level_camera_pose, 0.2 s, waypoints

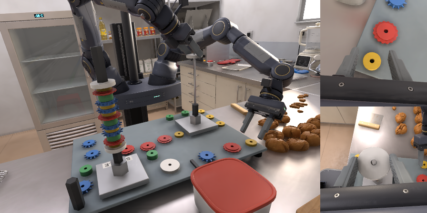R 113 83 716, 60 70 37, 53 0 -85, 53. L 276 337 563, -57 71 -42, -60 0 80, 50. Base. Camera 1213, -3 36 93, 100 8 0
R528521429560570537553500415053 L569584391443571458440500580050 B500500500

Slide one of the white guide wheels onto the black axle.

R528530429560571537553500415044 L569586391
